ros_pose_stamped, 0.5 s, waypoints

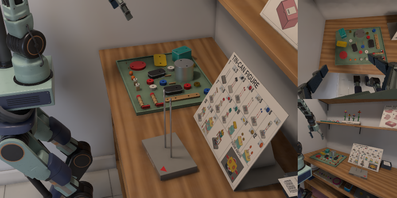R 415 201 310, 40 11 -91, 26 -97 0, 138. Base. Camera 222 -1551 1012, 14 83 -54, 98 -18 -4
pose: {position: {x: 0.4146, y: 0.2010, z: 0.3102}, orientation: {x: -0.968, y: -0.128, z: -0.213, w: 0.028}}
gripper: {position: 0.1380}
base: {forward: 0.0000, left: 0.0000, turn_left: 0.000}

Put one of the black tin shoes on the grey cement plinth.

pose: {position: {x: 0.4345, y: 0.1718, z: 0.2902}, orientation: {x: -0.968, y: -0.128, z: -0.213, w: 0.028}}
gripper: {position: 0.1128}
base: {forward: -0.0001, left: 0.0001, turn_left: 0.000}
